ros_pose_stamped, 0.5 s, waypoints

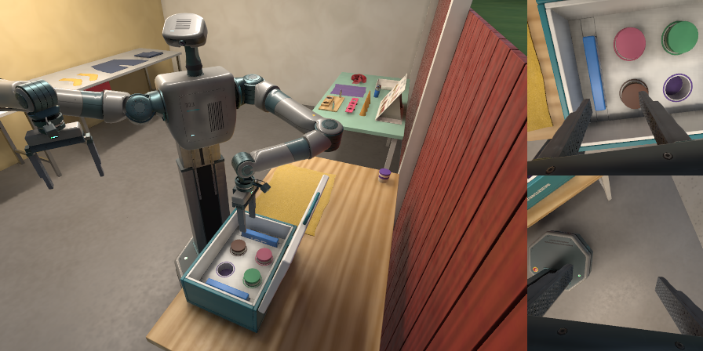R 329 -483 456, 0 0 -100, 0 -100 0, 128. L 484 12 181, 1 0 -100, 65 -76 1, 73. Base. Camera 1242 -291 974, -73 36 -58, 45 89 -1
right_pose: {position: {x: 0.3293, y: -0.4826, z: 0.4557}, orientation: {x: -1.000, y: 0.000, z: 0.000, w: 0.002}}
right_gripper: {position: 0.1280}
left_pose: {position: {x: 0.4839, y: 0.0120, z: 0.1806}, orientation: {x: 0.937, y: 0.349, z: 0.006, w: 0.002}}
left_gripper: {position: 0.0730}
base: {forward: 0.0000, left: 0.0000, turn_left: 0.000}

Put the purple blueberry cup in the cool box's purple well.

right_pose: {position: {x: 0.3294, y: -0.4820, z: 0.4560}, orientation: {x: -1.000, y: 0.000, z: 0.000, w: 0.001}}
left_pose: {position: {x: 0.4550, y: 0.2242, z: 0.1731}, orientation: {x: 0.914, y: 0.405, z: 0.003, w: 0.000}}
left_gripper: {position: 0.0760}
